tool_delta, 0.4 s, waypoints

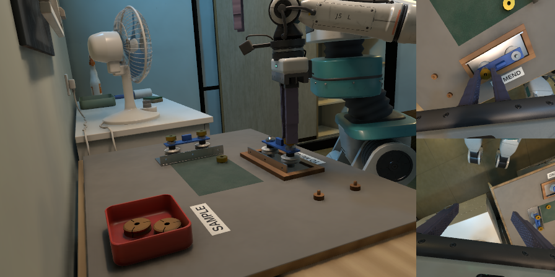R 111 -80 1179, 0 100 0, -16 0 -99, 128. L 163 186 708, 0 100 0, 0 0 100, 25. Base. Camera 273, -2 24 97, 100 8 0

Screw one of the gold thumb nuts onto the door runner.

R500500501 L500500500500500500515 B500500500
